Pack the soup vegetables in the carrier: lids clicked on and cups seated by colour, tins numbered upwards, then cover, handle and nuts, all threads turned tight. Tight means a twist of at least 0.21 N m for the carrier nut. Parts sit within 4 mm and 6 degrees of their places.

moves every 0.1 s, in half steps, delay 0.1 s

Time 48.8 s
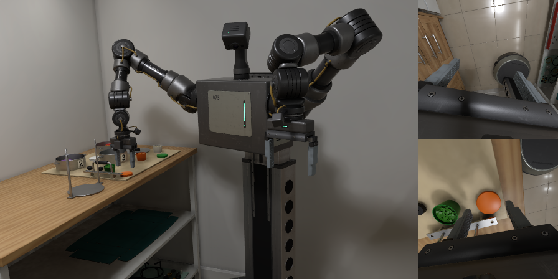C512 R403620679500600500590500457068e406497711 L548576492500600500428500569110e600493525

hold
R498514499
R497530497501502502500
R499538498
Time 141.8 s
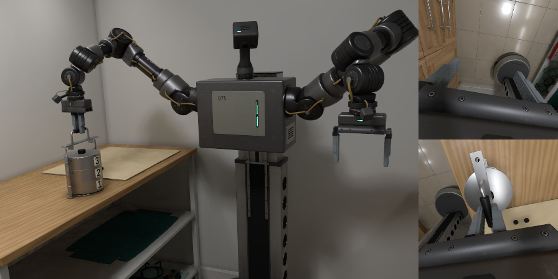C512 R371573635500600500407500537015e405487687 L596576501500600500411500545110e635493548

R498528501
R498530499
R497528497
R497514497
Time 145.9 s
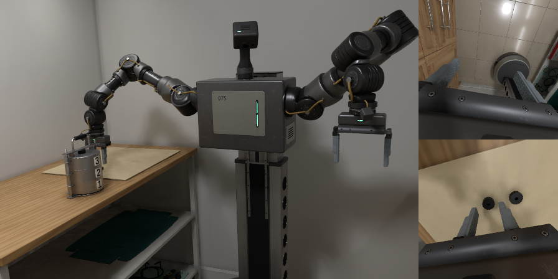C512 R369622701500600500407500537042e410514729 L596576501500600500411500545110e635493548

R500532500
R500522500
R500510500
hold
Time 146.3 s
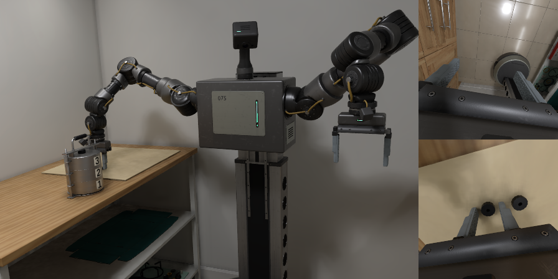C512 R368627701499600500407500537042e408517729 L595576501500600500411500545110e635493548

hold
R500500500500500500468
hold
hold
hold
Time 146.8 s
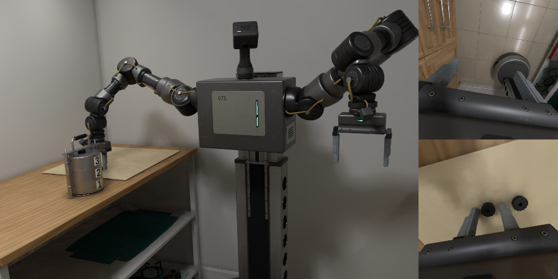C512 R368627701499600500407500537036e408517729 L596576501500600500411500545110e635493548

hold
hold
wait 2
R501486498
R502470493500496500500
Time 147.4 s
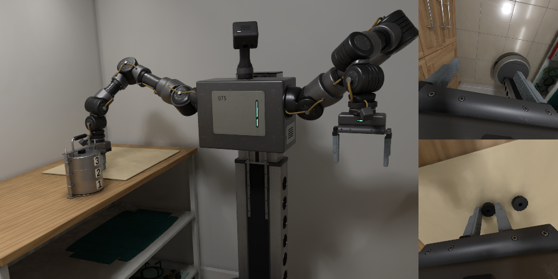C512 R368628701499600500407500537027e408517729 L596576501500600500411500545110e635493548

R506448476500490500500
R512432458500484500500e511474495
R514420443499478498500
R514414434499474498500
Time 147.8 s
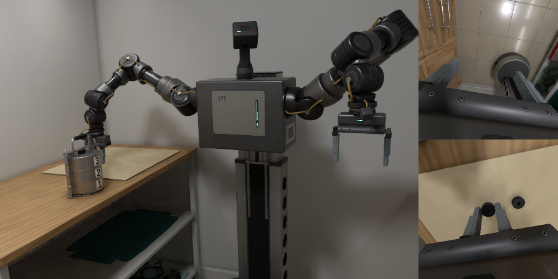C512 R369618697499600500405499531027e410513728 L596576501500600500411500545110e635493548

R515412432499472498500
R517416431500474500500
R517414431500474500500
R517416431500474500500
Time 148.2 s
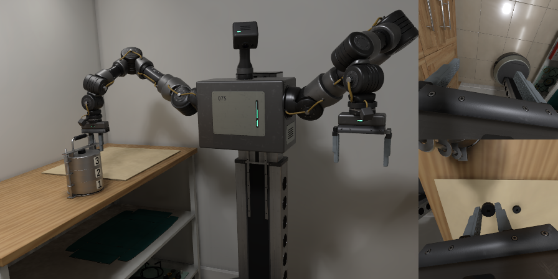C512 R372600683499600500401499513027e412504724 L596576501500600500411500545110e635493548

R515416432499472498500
R516418428499472498500
R516428426499470498500
R516444428500472500500
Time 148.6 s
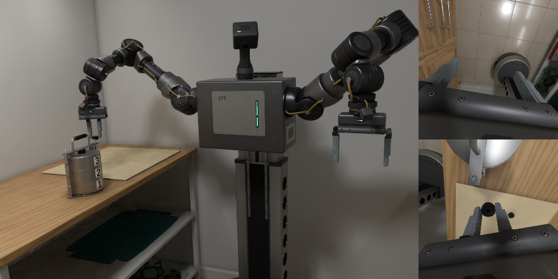C512 R376582668500600500400500493027e412495716 L596576501500600500411500545110e635493548

R514464443500478500500
R509482463498486499500
R504492482498492499500
hold
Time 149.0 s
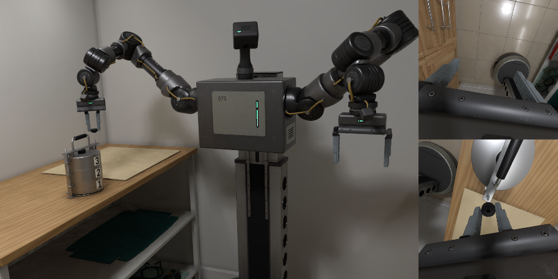C512 R379574656500600500403500477027e412489708 L596576501500600500411500545110e635493548

R500500500
hold
R499502498
R500514500
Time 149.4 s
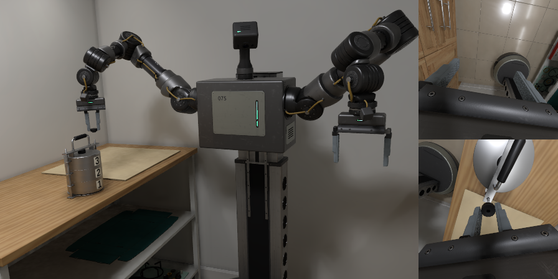C512 R379573656500600499403500475027e412489708 L596576501500600500411500545110e635493548

R500526500
R500534500
R500536500
R500530500
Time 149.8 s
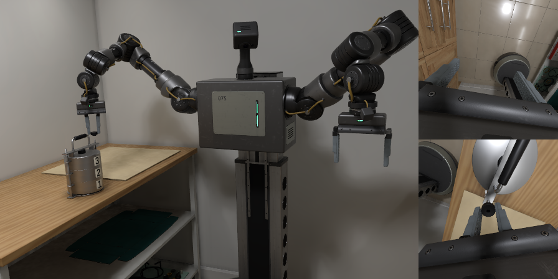C512 R379578655500600499403500475027e410492708 L596576501500600500411500545110e635493548

R500524500
R500518500
R500512500
R500506500
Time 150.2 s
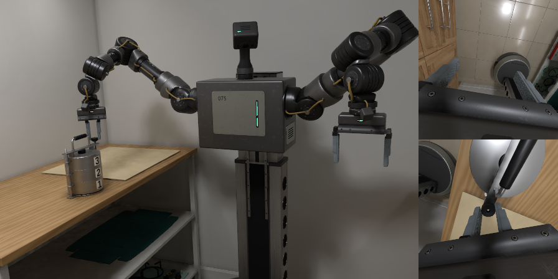C512 R379583655500600499403500476027e407495708 L596576501500600500411500545110e635493548

hold
hold
R499502498500544500500
R499502498500588500500
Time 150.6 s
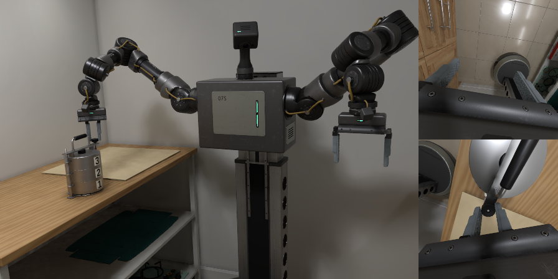C512 R379584655500600500402500478027e407495708 L596576501500600500411500545110e635493548

R499502498500608500500
R500502500500610500500
R500502500500610500500e501498498
R500502500500610500500e506488492
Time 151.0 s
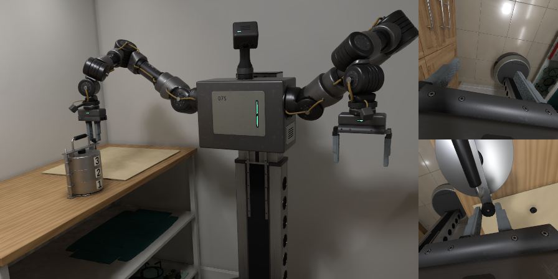C512 R379584655500600500414500552027e406497709 L596576501500600500411500545110e635493548

R499502498500610500500
R499502498500610500500
R499502498500610500500
R499502498500612500500
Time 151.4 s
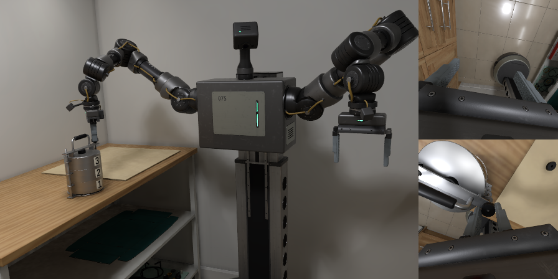C512 R379584656499600500476500597027e406496709 L596576501500600500411500545110e635493548

R499502498500612500500e504490493
R499502498500610500500
R501502498500610500500e501494496
R499502498500610500500
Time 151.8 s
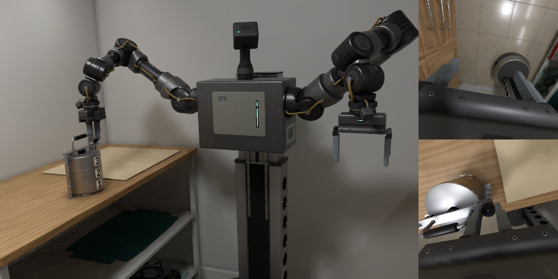C512 R379584656499600500553500585027e406496708 L596576501500600500411500545110e635493548

R499502498500610500500
R499502498500610500500e496508501
R499502498500610500500e505490495
R499502498500610500500
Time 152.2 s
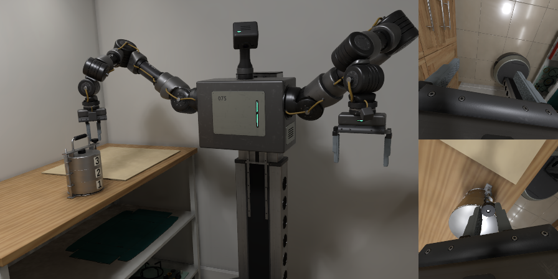C512 R379584656500600501598500522027e406497708 L596576501500600500411500545110e635493548

R499502498500610500500
R499502498498610501500
R499502498498610501500e495510505
R499502498500610500500
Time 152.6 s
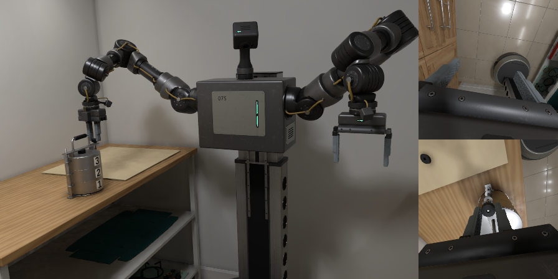C512 R379584656500600500584500446027e406497709 L596576501500600500411500545110e635493548

R499502498500610500500e505490495
R499502498500604500510
R499502498500568500506e503494497
R499502498500528500500
